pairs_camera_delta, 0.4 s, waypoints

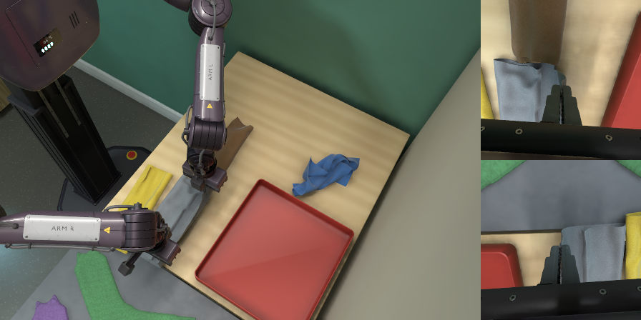R -202 249 1099, 1 50 87, -87 -43 25, 2. L -92 82 1200, 1 50 87, 87 43 -25, 2. Base. Camera 1957, 2 -48 -88

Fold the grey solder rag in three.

R: position x=-18 y=-12 z=+0 rotation rx=-0.9 ry=+1.3 rz=-0.7 grip=-2 | L: position x=-17 y=-13 z=+1 rotation rx=-0.9 ry=+1.3 rz=-0.7 grip=-2 | base forward=+0 left=+0 turn_left=+0.0
